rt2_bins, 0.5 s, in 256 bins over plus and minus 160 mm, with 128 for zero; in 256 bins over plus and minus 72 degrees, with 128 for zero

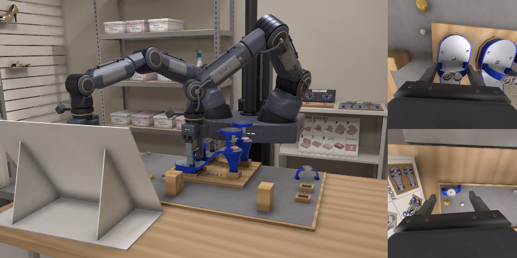R 675 -352 884, 0 0 -100, -99 -12 0, 82. L 501 -45 856, 0 0 -100, -100 0 0, 72. Base. Camera 1524 409 1199, -89 -40 -22, -40 91 -2

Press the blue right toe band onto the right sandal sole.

0 128 128 128 128 128 128 64 128 128 130 128 128 128 54 128 128 128
